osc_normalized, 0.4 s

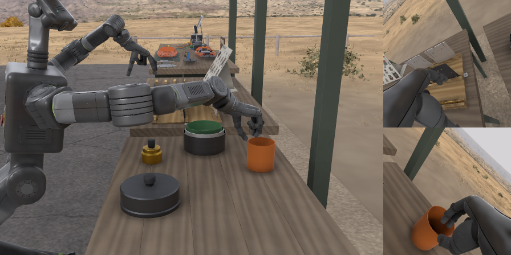R 641 -365 124, 26 0 -97, 97 0 26, 19, tips 15 30 124, 24 65 125, 6 64 126, -10 40 66, -21 39 60. L 477 218 253, 0 0 -100, -100 0 0, 96, tips 15 12 123, 23 -106 124, 6 -106 125, -10 -40 66, -21 -39 60. Camera -15 -1311 511, 41 86 -30, 90 -43 -1

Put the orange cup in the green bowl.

[0.000, -0.003, -0.148, 0.000, 0.000, 0.000, 0.87, -0.005, 0.024, 0.000, 0.000, -0.030, 0.000, 0.000, -0.029, -0.003, 0.000, 0.000, 0.000, 0.000, 0.000, 0.000, 0.000, 0.000, 0.000, 0.000, 0.000, 0.000, -1.00, 0.000, 0.000, 0.000, 0.000, 0.000, 0.000, 0.000, 0.000, 0.000, 0.000, 0.000, 0.000, 0.000, 0.000, 0.000]
